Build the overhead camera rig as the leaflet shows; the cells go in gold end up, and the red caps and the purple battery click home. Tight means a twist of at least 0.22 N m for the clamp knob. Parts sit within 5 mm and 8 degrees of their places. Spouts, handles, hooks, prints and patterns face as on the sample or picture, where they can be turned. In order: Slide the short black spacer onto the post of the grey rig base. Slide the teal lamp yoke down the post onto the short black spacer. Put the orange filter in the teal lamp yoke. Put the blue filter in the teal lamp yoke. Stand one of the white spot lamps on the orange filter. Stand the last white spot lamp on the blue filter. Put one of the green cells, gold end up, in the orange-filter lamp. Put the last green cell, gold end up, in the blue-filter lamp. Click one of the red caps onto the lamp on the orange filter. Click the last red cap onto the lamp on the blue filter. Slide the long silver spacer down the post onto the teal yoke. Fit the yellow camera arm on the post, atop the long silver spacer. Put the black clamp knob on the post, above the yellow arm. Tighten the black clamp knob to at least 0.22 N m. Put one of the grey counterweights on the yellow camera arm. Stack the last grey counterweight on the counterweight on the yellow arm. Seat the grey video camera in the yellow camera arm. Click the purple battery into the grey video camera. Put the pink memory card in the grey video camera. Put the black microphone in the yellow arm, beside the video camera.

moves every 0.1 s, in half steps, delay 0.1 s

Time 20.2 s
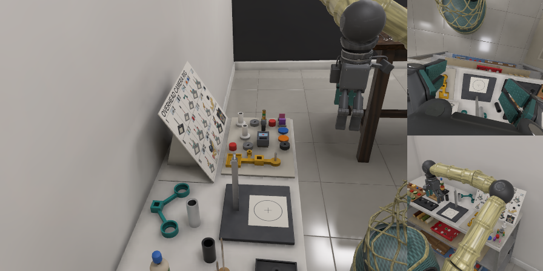C533 R580608432500600499471499404112e601552550

hold
B500500506
B500500521
R500500497 B500500538
B500500546
B500500543
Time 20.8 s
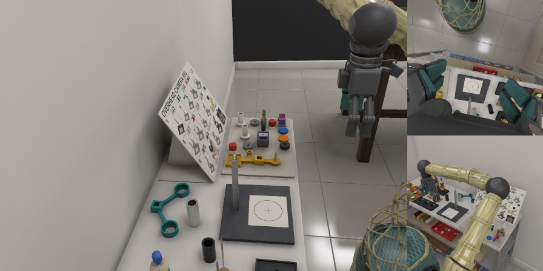C533 R584608419500600499480499402112e594552540

R502500501 B500500530
hold
R500500503
hold
hold
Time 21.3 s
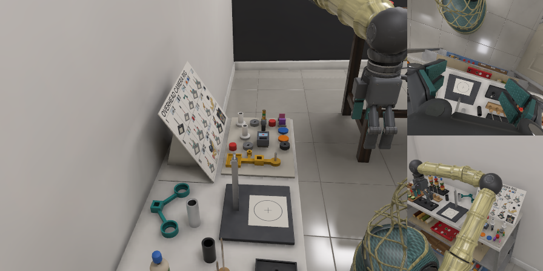C533 R587608413500600499485499401112e590552533

hold
R490506497
R474516495500500500460
R448532489502496504460
R428544486501492508460
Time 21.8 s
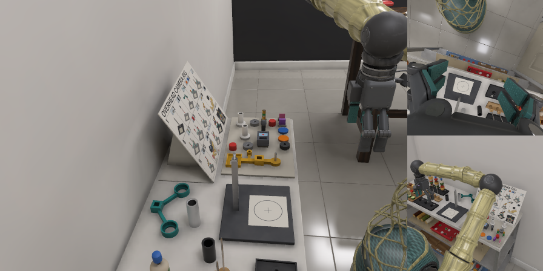C533 R581612412499600500486500401089e588555532

R416552482501488516460
R409554481500484523476
R407556480501480526500
R407554480501480528500
R409556481498480529500
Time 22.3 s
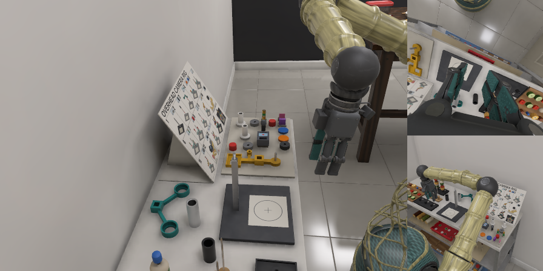C533 R557627407481598500501500400044e584562526

R409554481497478528500
R407554480497478528500
R406554479497480528500
R409556478495480526500
R407554480494480528500
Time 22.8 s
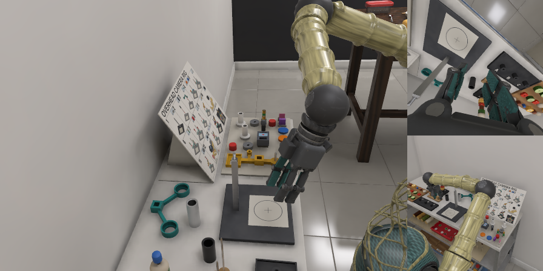C533 R532641402459591492520500402044e580570523

R407554480492478527500
R407554480492478527500
R409554481491480526500
R412552481490484523500
R422550481494488515500
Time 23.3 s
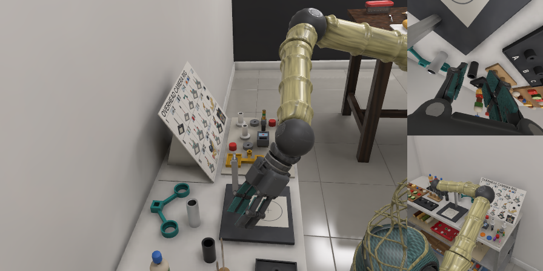C533 R508656397443579478536500407044e576582521

R436546482497492508500e487550480
R457532487e491540486
R478518493498500503500
R492506497
hold
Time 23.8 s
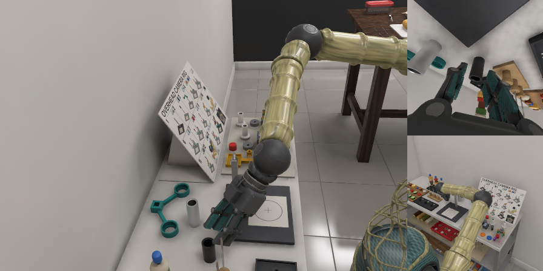C533 R497664395441577475539500408044e574591517

hold
hold
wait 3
R501498498
hold
hold
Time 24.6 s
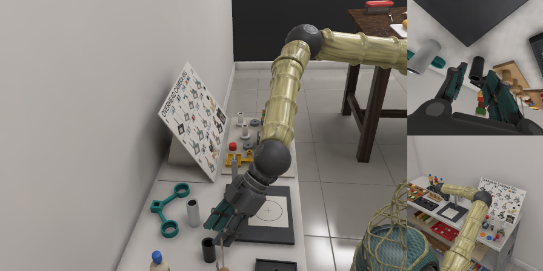C533 R497663394441577475539500408044e574591517

hold
R496508495
R489516492
R481526485
R475530486498500499500
R474532488
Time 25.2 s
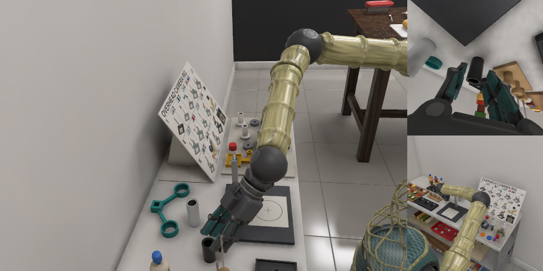C533 R494668392441577474539499408044e573595513

R477530490
R484520491
R491510496
hold
R500502500
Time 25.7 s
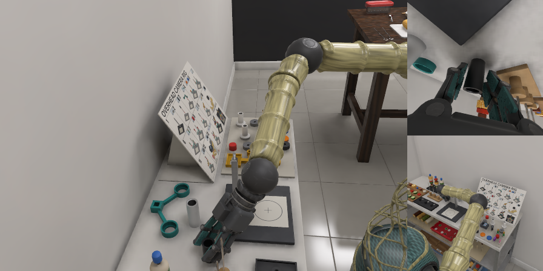C533 R490673390441577474539499408044e573599510

R500500500500500500482
hold
hold
hold
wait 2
R500486500499500502490
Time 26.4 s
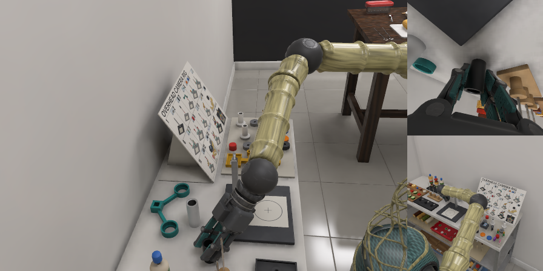C533 R490673390441577474539499408033e573599510

R500468500
R502440501500502500500
R504418505501504498500
R508404513500510500500e510448513
R513400525500514500500
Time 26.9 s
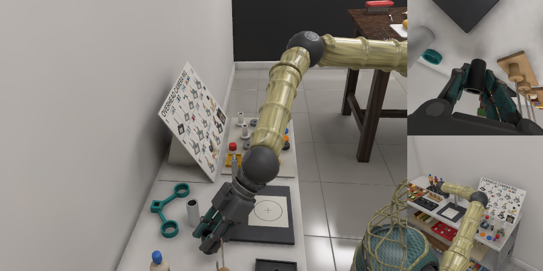C533 R490659391441577475537499407033e575590512

R519404537500516500500
R525408547500516500500
R529418557501516498500
R532422564501516498500
R532426567501516498500
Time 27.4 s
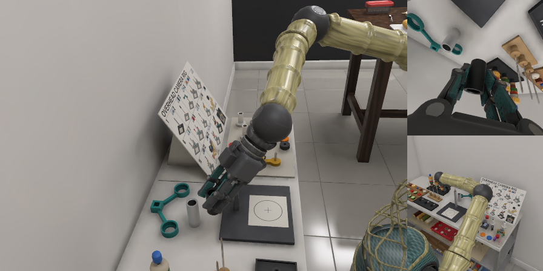C533 R497635403438577484523499403033e580572523

R535426567501516498500e522448554
R536426568501516498500
R535428567500516500500
R533436563500514500500
R529450555501510498500
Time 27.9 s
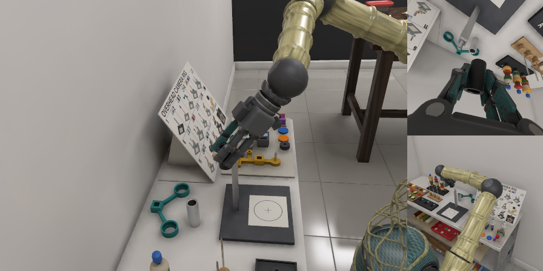C533 R506616420436576493509498400033e587558537

R520482540
R512514527
R508526513500502500500
R504520505
hold
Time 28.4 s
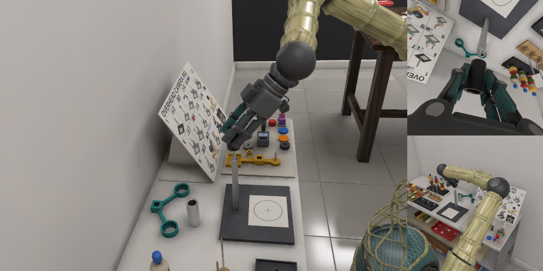C533 R510615428436577495506499400033e588556543

R500504500
hold
hold
hold
R500510500
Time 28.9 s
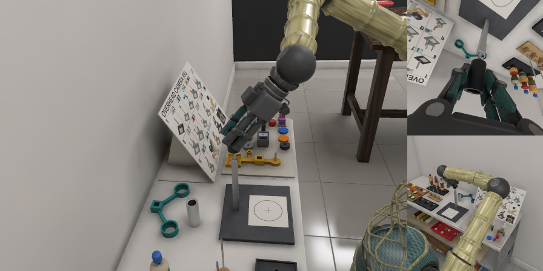C533 R510616429436577495506499400033e588557543

R498524499
R497536500
R499538502e489522502
R500536500501500498500
R500534500
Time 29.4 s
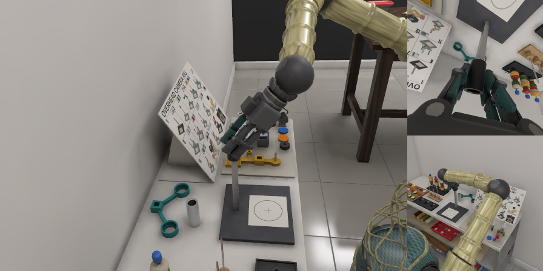C533 R510624429436577496506499400033e586561543

R501548498
R501570498
R500580500
R497584500e481540495
R498586499e479546494
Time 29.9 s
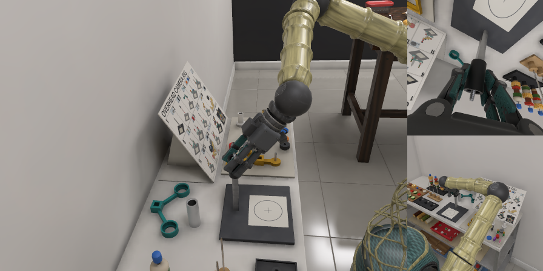C533 R510642429436577496506499400033e582568542

R500588500e480546493
R500586500e483542492
R500582500e484542491
R501574498e486538492
R500560500e489530492
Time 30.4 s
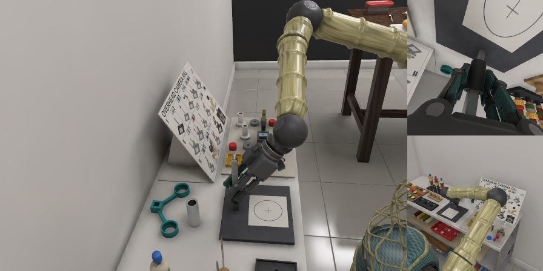C533 R510665429437577496506499400033e578580540

R500538500e492522497
R500520500
R500508500
hold
hold
R500500500502500501512
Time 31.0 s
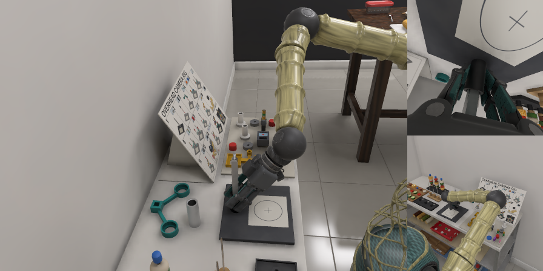C533 R510670429437577496506499400033e577583539

hold
hold
hold
hold
hold
R510488500
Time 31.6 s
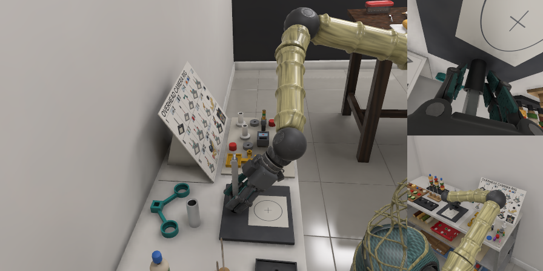C533 R510670429436577496506500400045e577583539

R522474501
R532454501
R533438503
R523416503e520454517
R513400500e521452516
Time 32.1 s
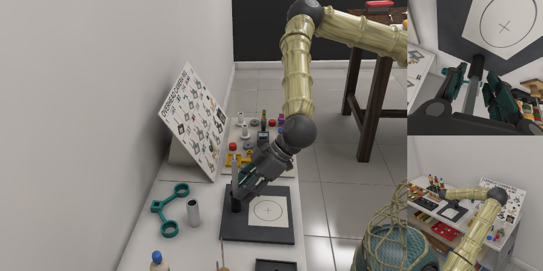C533 R517656429436577496506500400045e580573542

R503392500498504499500e524446508
R498388499498506499500e524444501
R493390500500508500500e524450498
R482396501500508500500e519458495
R455418503500506500500e511476488
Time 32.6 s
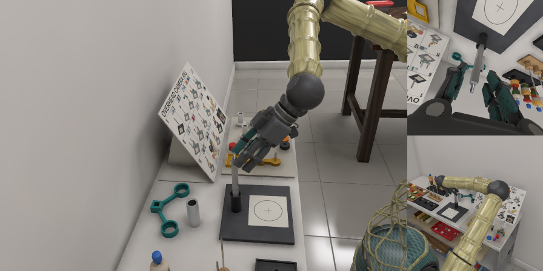C533 R515627429436577499500499400045e586560543

R428446506502506501500e499496482
R408482508502508501500
R396508509500508500500
R393522509500506500500
R393528509500506503500
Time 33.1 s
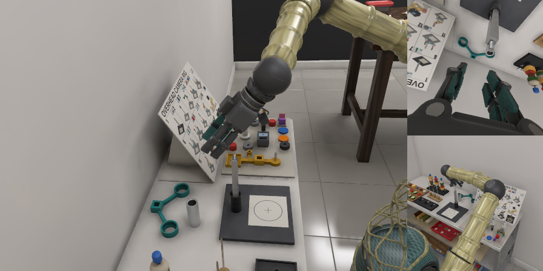C533 R491622432437578503494500400045e583565535

R394530507500506503500
R397534507500506503500
R408548508500506503500
R422564506500506503500
R444578505499506502500
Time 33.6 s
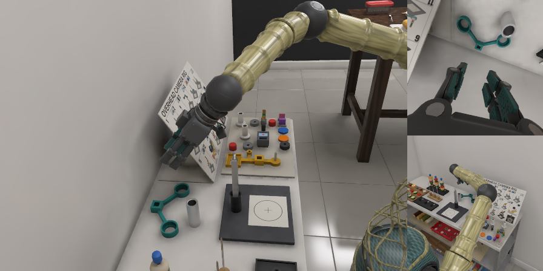C533 R466634434437577507488500401045e577578523

R460586503499506502500e483562477
R475590503500506503500e485558484
R483592502500504503500
R486586502
R488576503
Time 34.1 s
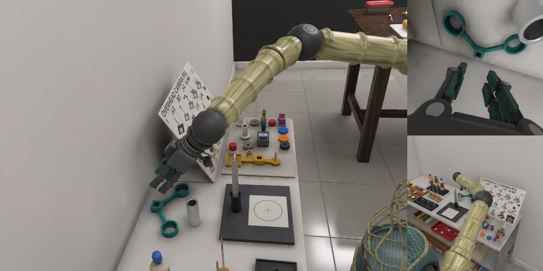C533 R458657435437577510484499401045e573593518

R492554501
R498532499500502500500
R500510500
R500502500
hold
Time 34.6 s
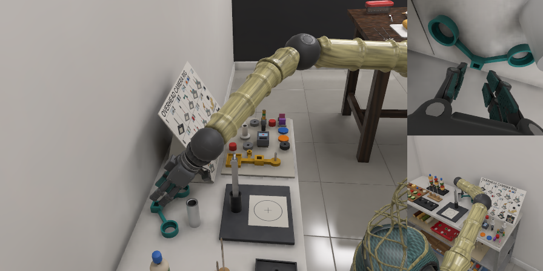C533 R457665435437577510483499401045e573598516

hold
hold
R494506501
R485516504
R476528505
R472534507499500502500
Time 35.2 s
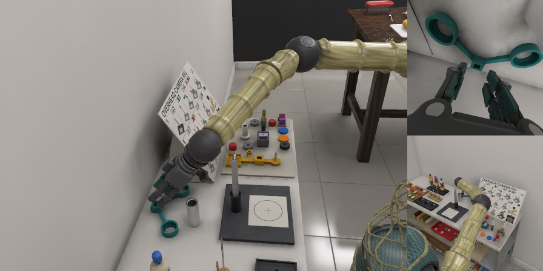C533 R454668436437577510483499401045e572601514

R471532505
R475530503
R483522502
R490512503
R496504502
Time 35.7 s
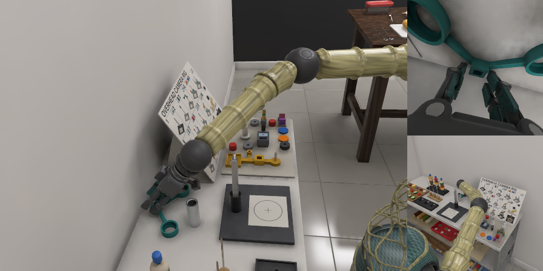C533 R448675437437577510483499401045e572608511

R498502499
hold
R500498500500500500477
R500498500
hold
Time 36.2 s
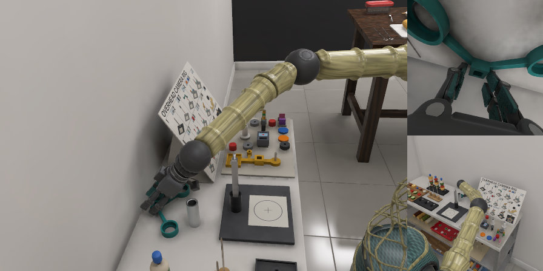C533 R448675437437577510483499401032e572608510

hold
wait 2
R500486500
R500470500
R502442501
R503420500
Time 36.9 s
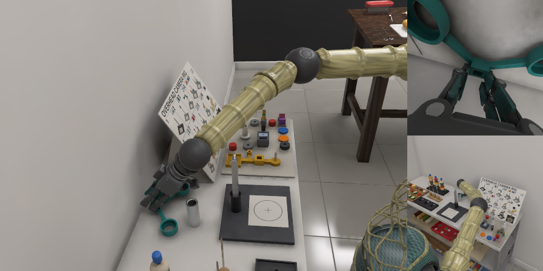C533 R448671437437577510483499401031e572604511

R503402500
R508398499500498500500
R525400497
R542406494
R562420492501500498500
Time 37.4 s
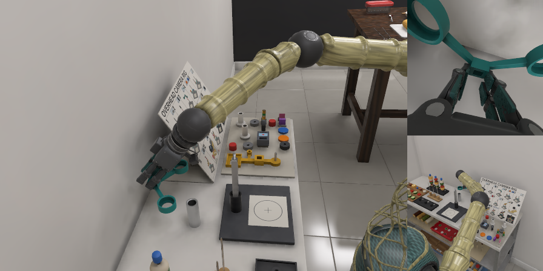C533 R452645436436576509484499401031e575588515

R577434491e515440544
R588446489
R593454490
R594456489501498498500
R595458487
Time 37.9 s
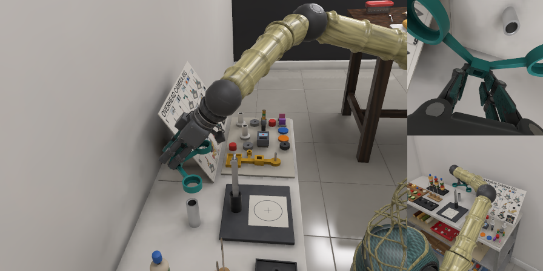C533 R473629434436576510484499401031e580572527

R594458489
R595458487
R592458487
R587462488e521462519
R570476490500500497500
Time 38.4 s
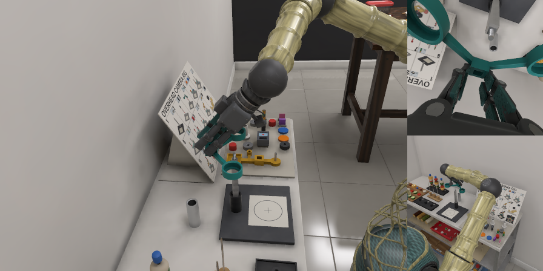C533 R498618430436576509485500401031e586558533

R550494493
R528506496
R512512497
R503510500
hold
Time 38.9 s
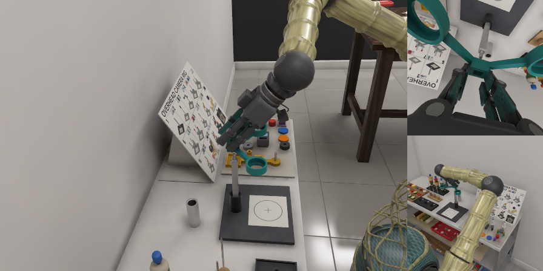C533 R508617429437577509485500401031e587557535

hold
hold
hold
R500514500
R500528500
R500536500
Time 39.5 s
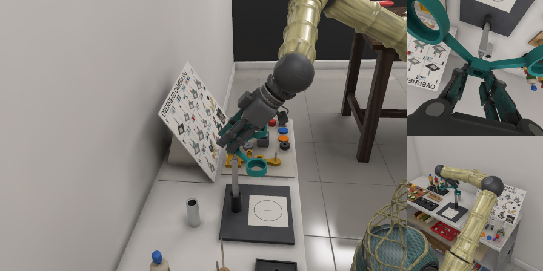C533 R508620429437577509485500401031e587558535

R500536500
R500538500
R500542500
R500558500499498502500
R500576500e482538501
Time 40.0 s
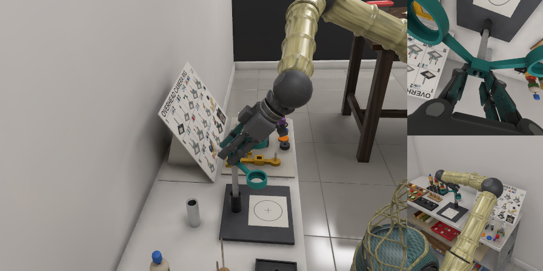C533 R508630429437577509485500401031e584562534

R500586500e480544497
R498588499e480542493
R500580500e483538492
R500566500e486534492
R500544500
